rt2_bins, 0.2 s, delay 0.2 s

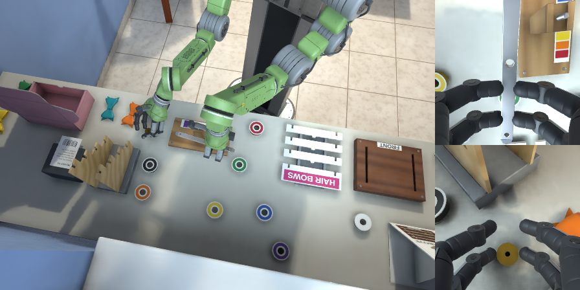R 583 -201 32, 61 -18 -77, -28 -96 1, 25, tips 18 -19 147, 18 22 147, -18 22 147, -18 -22 147. L 521 90 155, 0 0 -100, -96 -28 0, 9, tips 18 13 129, 18 -12 130, -18 -12 129, -18 13 129. Base. Camera 794 267 1013, -30 -20 -93, -56 83 1

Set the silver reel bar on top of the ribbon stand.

0 128 128 128 128 128 128 226 128 128 128 128 128 128 128 127 129 128 128 129 128 128 128 128 128 128 255 128 128 128 128 128 128 128 128 128 128 128 128 128 128 128
